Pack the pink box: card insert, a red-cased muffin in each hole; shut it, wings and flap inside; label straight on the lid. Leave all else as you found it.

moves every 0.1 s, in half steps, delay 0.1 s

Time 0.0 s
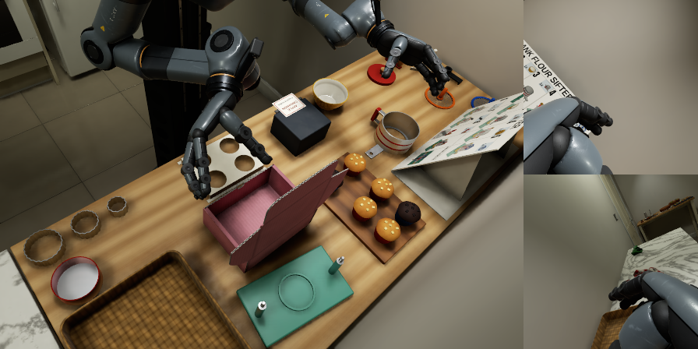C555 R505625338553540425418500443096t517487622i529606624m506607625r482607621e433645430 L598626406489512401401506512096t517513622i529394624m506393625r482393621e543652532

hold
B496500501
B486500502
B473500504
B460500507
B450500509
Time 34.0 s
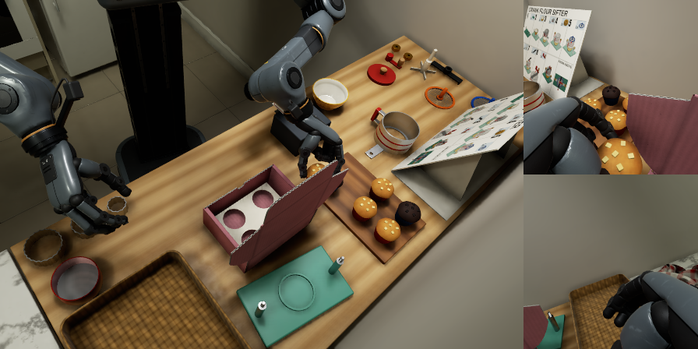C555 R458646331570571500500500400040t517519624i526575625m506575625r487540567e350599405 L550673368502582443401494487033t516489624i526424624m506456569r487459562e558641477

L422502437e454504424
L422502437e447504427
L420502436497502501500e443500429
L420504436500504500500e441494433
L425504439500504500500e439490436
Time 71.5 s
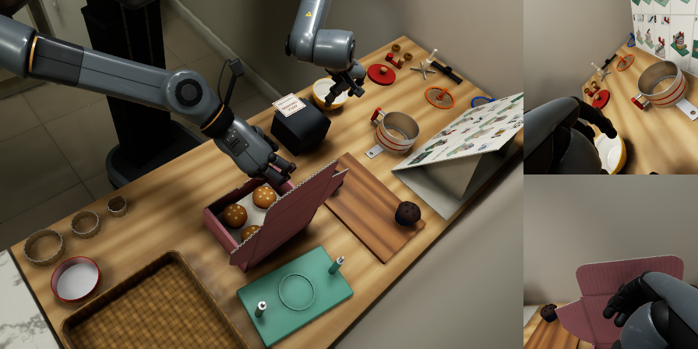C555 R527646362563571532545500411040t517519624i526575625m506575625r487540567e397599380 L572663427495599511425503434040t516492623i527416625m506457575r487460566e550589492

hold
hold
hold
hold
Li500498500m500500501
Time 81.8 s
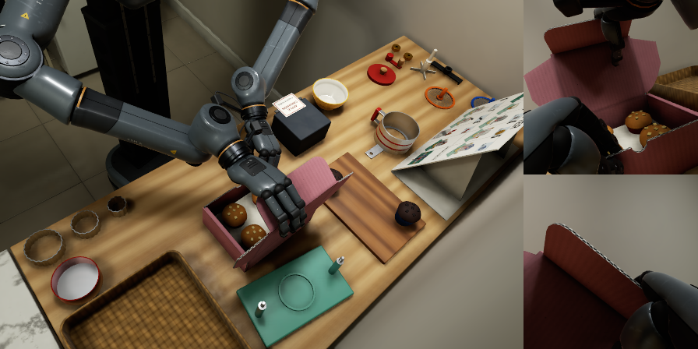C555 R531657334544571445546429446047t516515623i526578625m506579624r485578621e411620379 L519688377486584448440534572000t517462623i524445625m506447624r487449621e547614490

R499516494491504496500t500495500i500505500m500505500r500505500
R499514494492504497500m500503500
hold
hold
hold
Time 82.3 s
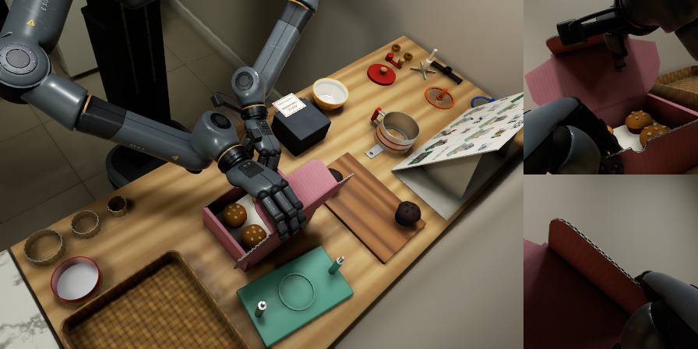C555 R531658334545566440543425450056t516511623i527583625m506583624r484583621e412622379 L519688377486584448440534572000t517462623i524445625m506447624r487449621e547614490

R502486497518498512500t500502500r500497500 Lt500496499i500503499m500501500r500501500
R503466499536496521500t501506500i500498500m500499500 Lt501500500i500501500m500501500r500501500
R502450504538496522500t501510500i500495500m500498500 Lt500501500i500499500m500499500r500499500
R493446510528496519500t501511499i500494499m500497499e495434490 L501498503t500501500i500498500m500498500r500498500
R477442513519500508500t500499500i500499500m500499500e476440496 L504480512t500502500i500497500m500497500r500497500
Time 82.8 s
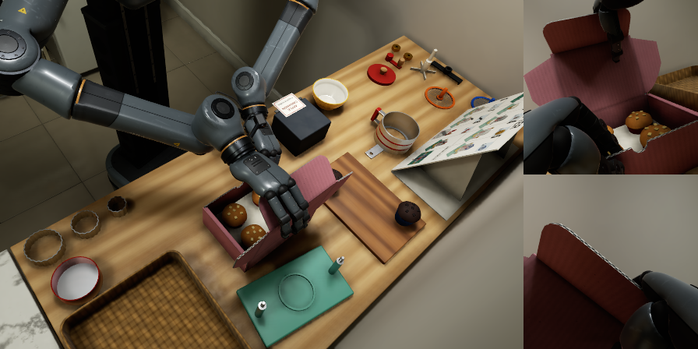C555 R530650335534585460555447435044t517519623i526579625m506581624r484580621e410610377 L519688377486584448439534572002t517464623i524444625m506446625r487448621e547614490

R459444516511506498500t499494500i500501500m500499500e456450505 L510458525t500503500i500497500m500497500r500496500
R446452517508508491500 L517448528501498503500t500509500i501490499m500490500r499489500
R439460510512510486500t500502500i500497500m500498500r500497500 L532446521500494507500t500514500i501486499m500486499r498483500
R439486484525510483500t500505500i500495500m500496500r500495500 L562446505497488515500t500513500i501487500m500486500r499488500
R445508457538508479500m500496500 L590444487496482524500t500508500m500490500r499490500
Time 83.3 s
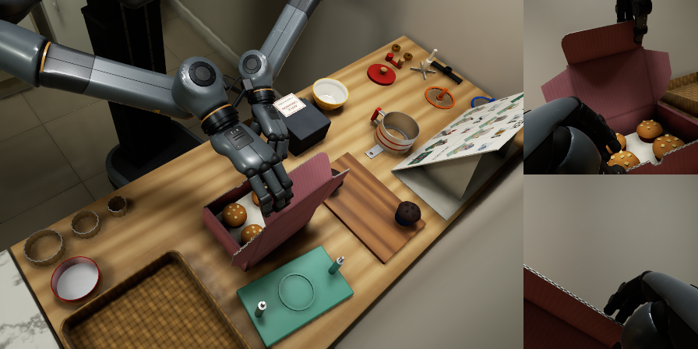C555 R518639338538586467547451427046t517516623i526578625m506579624r485579621e396599380 L525676382485584447436532570025t517474623i525432624m506434624r486434621e554605498

R453524440544506476500t500503500i500496500m500496500r500495500 L604446480497480529500
R456528435546506473500t501500500i500499500m500501500 L608444478496478531500i500499500m500498500
R456528435546506473500t500504500i500497500m500499500 L609442480496478528500
R457526438545506475500t500499500i500499500m500501500 L606442481496478528500r500499500
R461526446541506477500t500503500i500497500m500498500 L596446481497480527500
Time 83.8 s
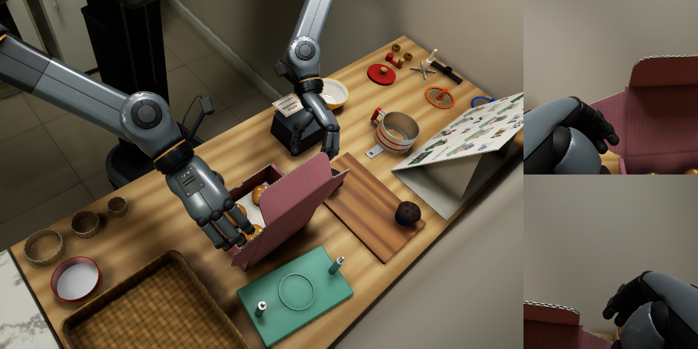C555 R506646323557582501534477409037t517521623i526573625m506576624r485573621e390595383 L553661377474576441417514555036t517480623i526427625m506427624r485427621e557599504

R466526449538506479500t500499500i500501500 L588454483496482524500
R482526457530506484500t500502500i500499500m500500501e524484492 L567468477498486518500e491474477
R512522474521504490500t500499500i500501500m500498500e533496486 L536490464500490512500e479486460
R524516489510502495500m500498500e528508487 L512500463499494504500e478500461
R514512497
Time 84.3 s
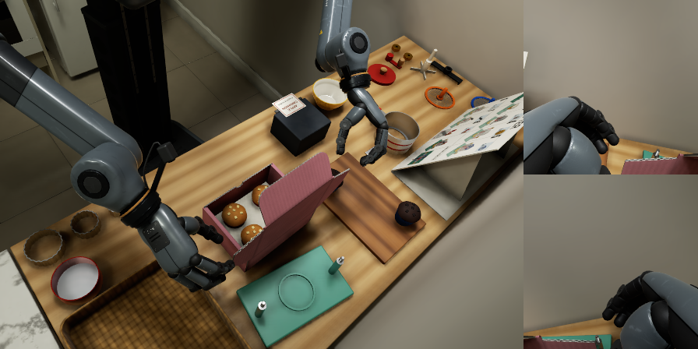C555 R503651314569570520528499404036t517521623i526573625m506574625r485573621e395593381 L570652370469570435410500543036t517480623i526427625m506427624r485427621e554595497

L499500497
hold
hold
hold
hold
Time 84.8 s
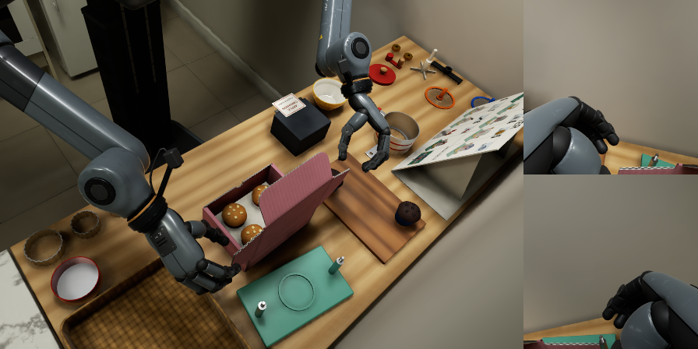C555 R504652313569570520528499404036t517520623i526573625m506573624r485573621e396594381 L570652369470570435410500543036t517480623i526427625m506427624r485427621e553595497

R499504497 L499504497
R498502499
hold
hold
hold
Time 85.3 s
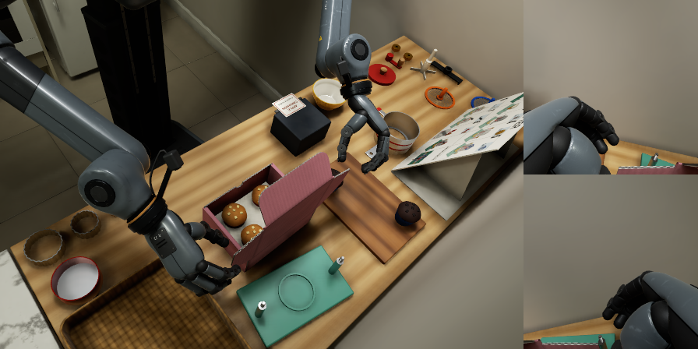C555 R504653313569570520528499404036t517520623i526573625m506573624r485573621e396594380 L570653368470570435410500543036t517480623i526427625m506427624r485427621e553595496

R511512509501504498500r500499500 L492508495499496502500i500501500r500501500
R522524517502506497500t500504500i500498500m500499500r500498500 L483518486496490502500t500496500i500503500m500501500r500502500
R526530519502508497500t500502500m500498500 L476524482497488501500t500498500i500502500m500502500
R525526516502508497500t500503500m500499500r500495500 L476524482497488501500t500497500i500502500m500501500r501506500
R523524520501508496500t500506499i500496499m500498500r500495500 L476522482497490501500t500494499i500504499m500502500
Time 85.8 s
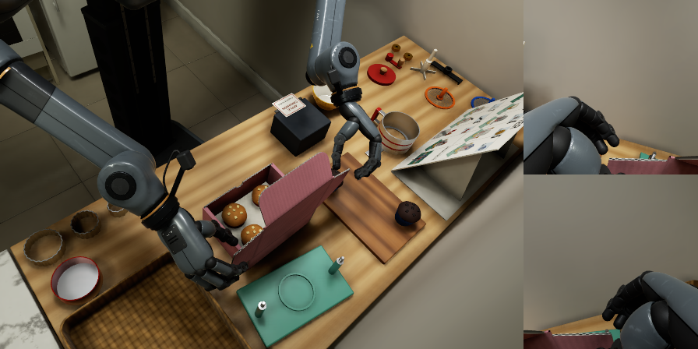C555 R509658317571568517522500403032t517522623i526571625m506572624r485570621e396603380 L566657365474568432407500536032t517477623i526429625m506428624r485429621e552602494

R520520520499508497500t500504500i500495500m500496500 L478520486497492501500t500497500i499505500m500504500e488542485
R510514514t500503500m500495500r500496500 L486512493497494501500t500497500i500505500m500505500r501506500
Rt500502500i500497500m500495500r500496500 Li500504500m500505500
R501500503t500503500i500495500m500495500r500496500 Lt500498501i500505500m500505500r501506500
Rm500495500r500496500 L497500501t499497500i500505500m500505500r501506500
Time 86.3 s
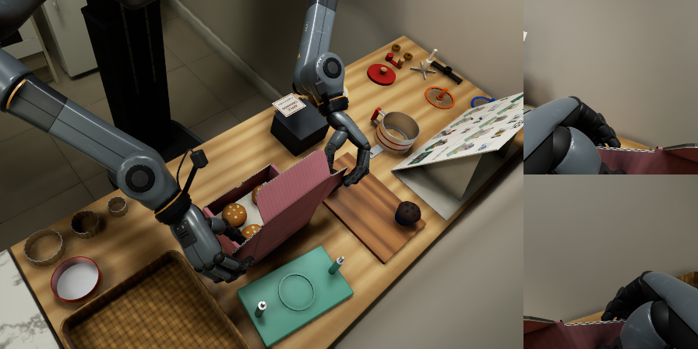C555 R512661319573567514519500402021t517528623i525565624m506565624r486563621e396609381 L563660363477567429405500531021t517473623i525436625m506434624r486437621e550608492

R498498503t500503500i500496500m500495500r500496500 L496500502t499497500i500505500m500505500r500501499
R498498503t500503500i500495500m500495500r500495500 Lt500495500i500505500m500505500r500500499
Rt500498500m500495500r500501500 Li500505500m500505500
Ri500495500m500495500 Lt500501500i500505500m500505500
Ri500495500m500495500 Li499505500m500505500
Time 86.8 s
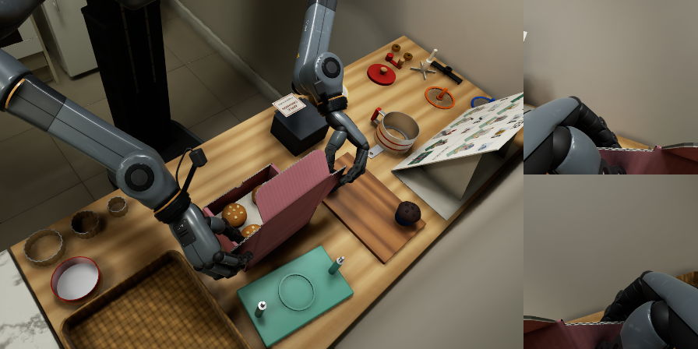C555 R511661320573567514519500402013t517528623i524558625m506557625r486562621e395609381 L562660363477567429405500531010t517470624i524445625m506443625r486438621e550608492

Ri500495500m500495500 Li500505500m500505500
Ri500495500m500495500 Lm500505500
Rt500505499i500498499m500499499r500499500 L499498502t501495499i500502499m500500499
Rt501511498i500496498m500499499 Lt501489498i500505498m500501499
Rt501515497i500495497m500498498r500498499 Lt501484496i499506497m500502498r500501500
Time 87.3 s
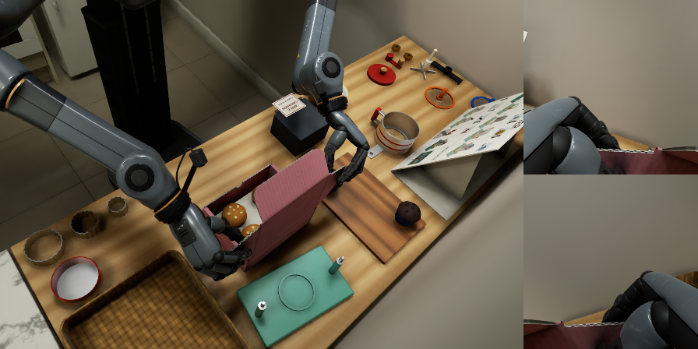C555 R511661320573567514519500402006t517531623i524552624m506554624r486562621e395609381 L562660363477567429405500531004t517469623i524450624m506446624r486438621e550608492

Rt501511497m500496498 Lt501487497m500504498r500502499
Rt501509498i500497499m500494498r500498499 Li500505498m500506498r500503499
Ri500497499m500494497
hold
Rt501509497i500496499m500494497 Lt501489497i500506498
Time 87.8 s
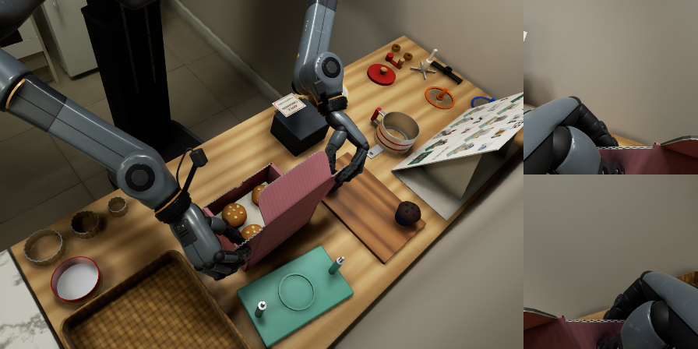C555 R511661320573567514519500402001t517534623i524549623m506553624r486561620e395609381 L562660363477567429405500532000t516466623i524451623m506447625r486440620e550608492

hold
R497500505500506500500t501510497 L498500503500496500500
R493500510500512500500 L493500507500490500500
R491500513500516500500 L488500511502486501500e501514503
R491500513500520500500 L486500510500484500500e498520499
R493500514500520500500 L486498507500482500500e495520497
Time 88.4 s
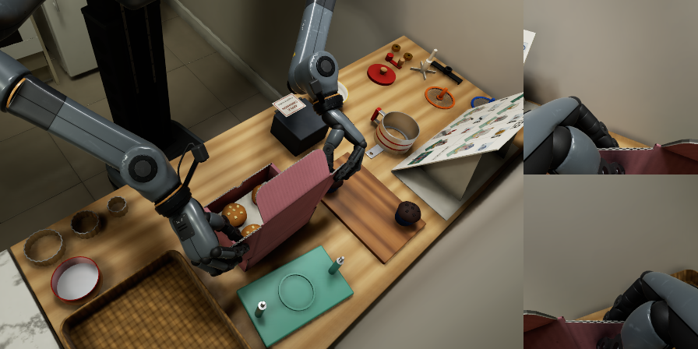C555 R510661322574567507510500401001t517534623i524548623m506553624r486561620e393613382 L561660365482567428403500524000t516466623i524452624m506447625r486439621e550610493

R495500516501520498500 L484498506500480500500e491528496
R498498518501520498500 L482498505500480500500e488528492
R500498522500520500500 L481498504500478500500
R503500521502520501500 L477498502500480500500
R503500521503520499500i500496499m500493497r500499500 L477498499499480502500e479522481
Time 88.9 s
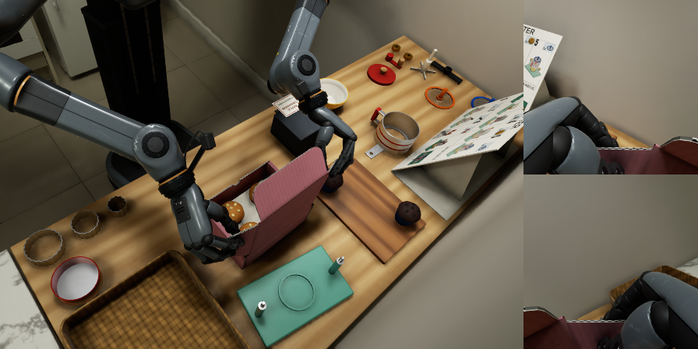C555 R508661325574567491489500401000t516535622i524549623m506553624r486561620e392616383 L558659367498567426400501503000t515465623i524452624m506447625r486439621e548615491

R506500523501520498500 L478500497499480502500e474530481
R509500523500518500500t502507498i500494498m500492497 L476500496500482500500t503490497m500506497
R512500522500514500500 L476498494500486500500
R515500522500510500500 L475498491500488500500e475512479
R515502522503510499500 L473500490500490500500t503492497i499509496e473518480
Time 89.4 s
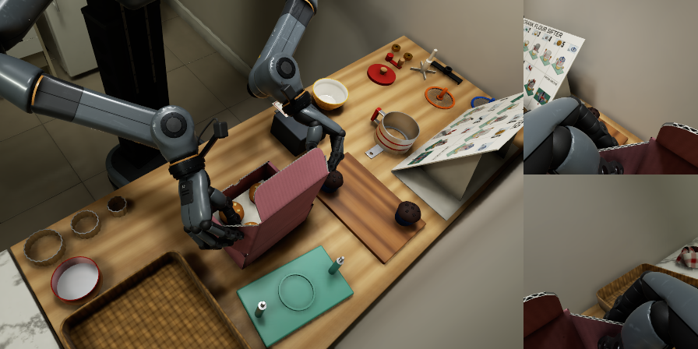C555 R509660329572567480474499403000t517536622i524550624m506551624r486560620e394620383 L554659367509567426401500488000t516464623i524450624m506448624r486441620e542620486

R515502522503508499500i499492496m500497498 L473500490500492500500e473518482
R515502522500506500500 L476502489500494500500i499509496m500502499e476512482
R517504521500506500500t500508498m500499500 L476502489499494502500
R516504520500506500500i499492497 L476502489499494502500t500490497m500499500
R512506518503504499500 L478504490500496500500
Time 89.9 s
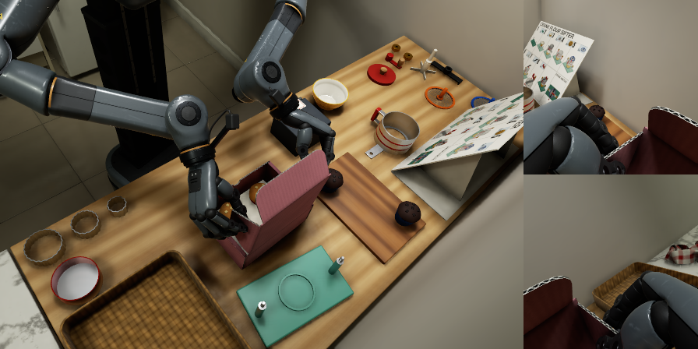C555 R511660333570567474465499406000t518535623i524552624m506549623r486560620e398624383 L550660366515567427402500479000t518465623i524447625m506450623r486441620e536623482

R508510520501502498500 L477508495498500499500t499491498m500501500
R504514524499498497500e496502502 L476512501497502501500
R499520528501496496500e486506507 L471516507496504499500
R495524530500494493500e480524516 L469522511493504500500
R492530531500494493500e477538523 L468528512493504500500
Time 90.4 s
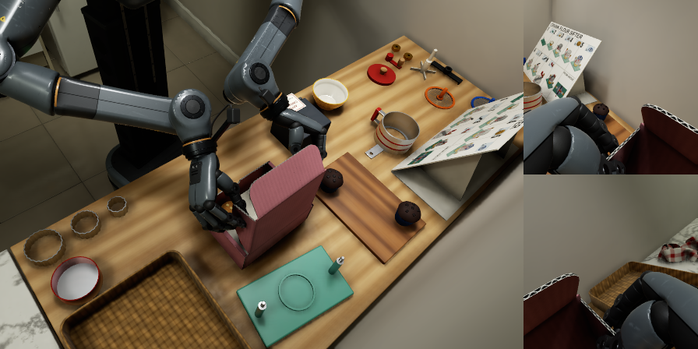C555 R509662337571564470462499408001t518535623i524555626m506551625r486560620e396627385 L546661368519564426403501476000t518464623i524445626m506449624r486441620e536626483

R490534529500496493500e477544528 L470532514493506500500
R491538528500496493500e477544531 L472536513493506500500
R492542526500494493500e477548535 L473540511493506500500e494540520
R493542522500494493500t499506498i499487495m500497498e480548537 L477540509494504501500e486552522
R495542518502496494500e485546538 L480540506494504501500e482550520
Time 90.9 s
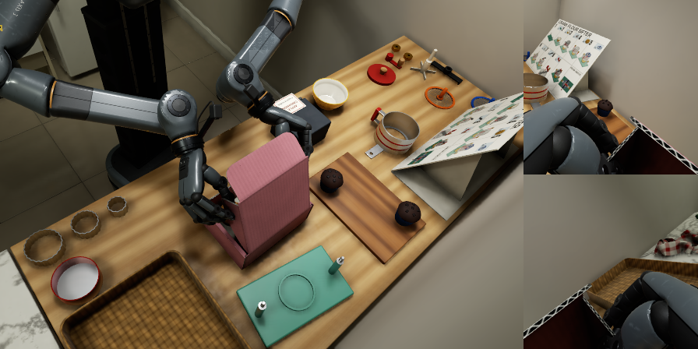C555 R504668343576557468462499407002t517535623i524556626m506552625r486560620e389638393 L541667374520557420403501476001t517464623i524445626m506448624r486441620e536634489

R496542514501496496500e489540536 L483540503494506501500e483542518
R497540512501496496500e489532531 L486536503496506502500e486534517
R498532511e492526526 L489530502496504502500e488526514
R500528507501496498500e495522523 L492526502e491522511
R502520504e496516517 L494518498e493516507
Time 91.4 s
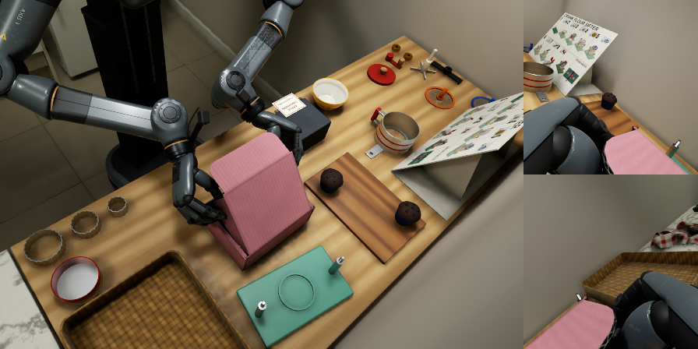C555 R501675346578553467462499408002t516534623i524554625m506551624r486560620e386647401 L538674377521552417403501476002t516465623i524445625m506448624r486441620e533643493

R505514503t502508498i499488495m500498499 L494512494
hold
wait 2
Rt501504499i499494498m500499500 Lt502494498i499512496r500499501
Rt499500500i500499500m500500501e500508507 Lt502495499i499511497m500502499
Rt500499500i500501500m500501500r500501500 Lt502496499i499509497m500501499
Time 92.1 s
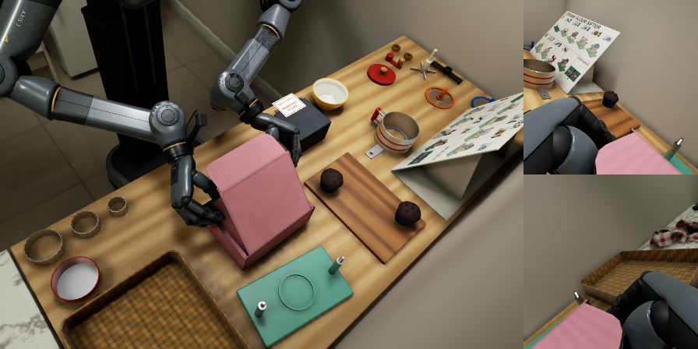C555 R500676346579552467462499407003t516533623i524555625m506551625r486560620e386648403 L538675378521553417403501476002t516466623i524446626m506449624r486440621e533644494

R506506502t500498500i500501500m500502500r500502500 Lt502496499
Rt500498500i500501499m500503499r500503500 Lt501496499i499507497r500501500
Rt500497500i500502500m500503500r500504500 L494504494t501496499m500499500
Rt500492500i501513500m500513500r499509500
Rt501486500i502520499m500516500r499511501 Li500505498
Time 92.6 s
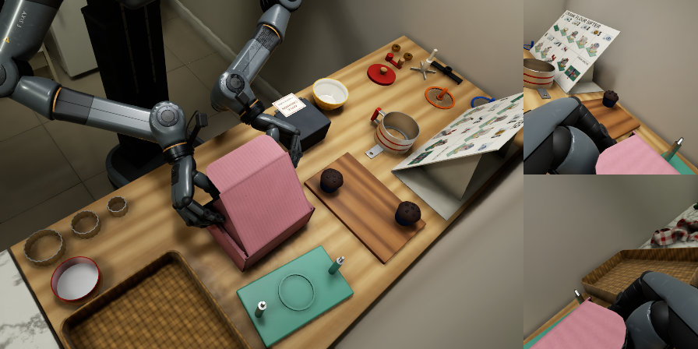C555 R501677347579553468463500407010t516530623i525559625m506555624r486564620e386649403 L538675377520553417403500476004t517468624i524448625m506449623r486441621e533644494

Rt501482500i502522497m500519500r499513501 Lt501495499
Rt500481500i502518498m500518500r499514501
Rt500481500i501514500m500520500r499516501
Rt500484500i501512501m500518500r498517500 Li500503499
Rt500491500i501507501r499512499
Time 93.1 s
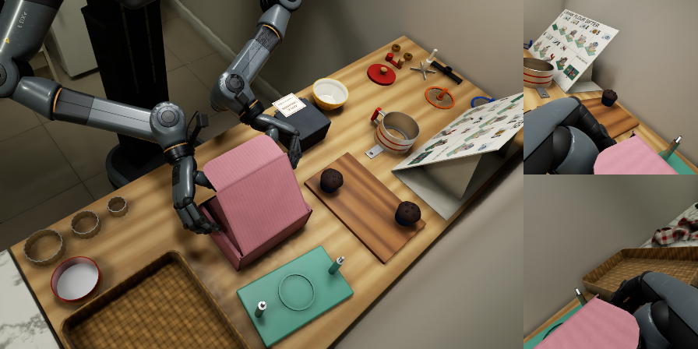C555 R501677347579553469463500407071t517502623i527590624m506588625r484589622e386649403 L538675377519553417403500477004t517469624i524450625m506448624r486441621e533644494

Rt500498500r500505499
Rt500502500r500500499 L498502499500502500500
hold
Rr500499500e500506507
Re500512512
Re500514514
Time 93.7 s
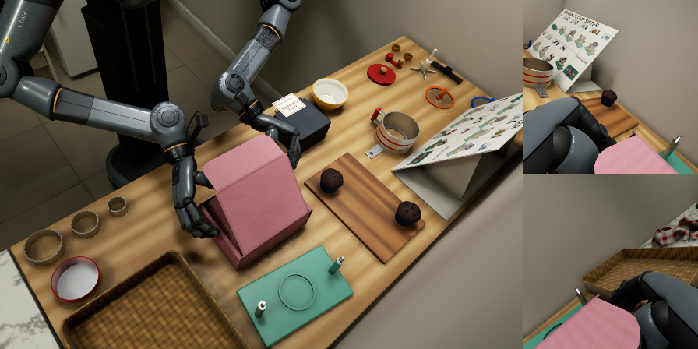C555 R501677347579553469464500407076t517500623i528593625m506593624r483593621e386650405 L538675377519553417403500477004t517469624i524449625m506448624r486441621e533644494

R499500502e500514514
R493500507e496516521
R483500515e485514526 L498502499
R468498527e472512539
R453494536e459512552
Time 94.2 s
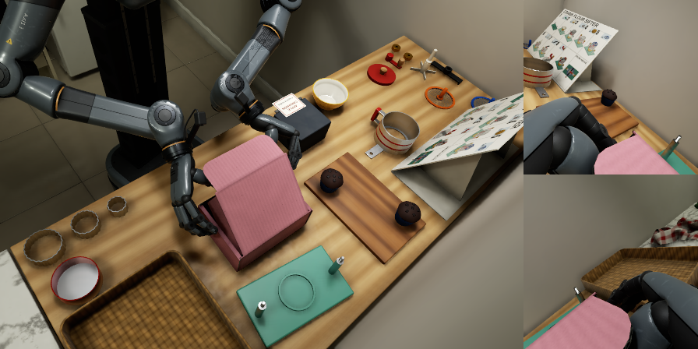C555 R499677349579553469464500407076t517500623i528593625m506593624r483593621e383654411 L538676377519553417403500477004t517469624i524449625m506448624r486441621e533644494

R450488515503496502500e452490533
R459478468507490504500e458458487
R474470430512480510500e469426446
R489468411519472515500e481396420
R513466418522466517500e504380407
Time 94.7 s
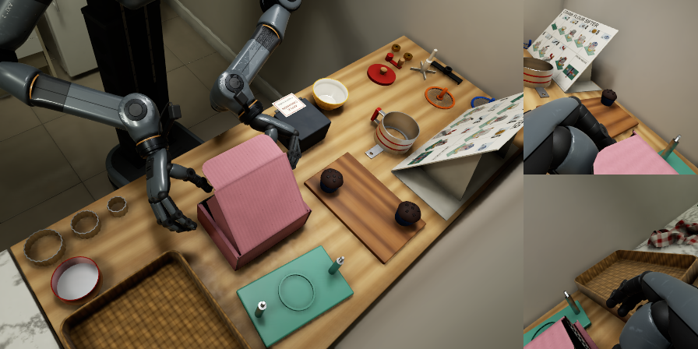C555 R488671341578561485477506403076t517500623i528593625m506593624r483593621e374640405 L538675377519553417403500478004t517469624i524449625m506448624r486441621e533644494

R540468435523460515500e531380405
R557474449526460515500
R563476455526460515500e572420427
R566482462525460516500e589474444
R576492478528458516500e608526459
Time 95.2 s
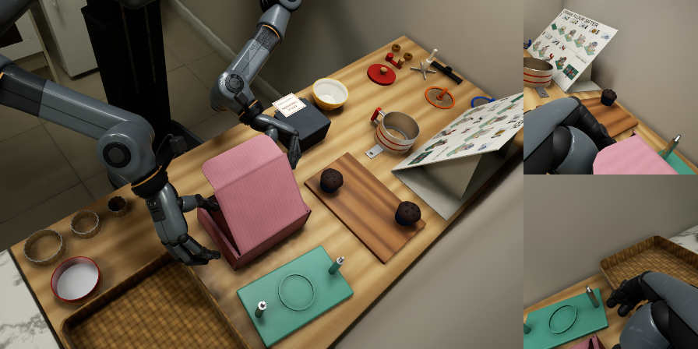C555 R500665329568569524507525404076t517500623i528593625m506593624r483593621e389618385 L538676377519553417403500478004t517469624i524449625m506448624r486441621e533644494

R600510508531454518500e644544463
R617526536533454519500
R620532550527458518500
R602536552521466516500
R571536544516476513500
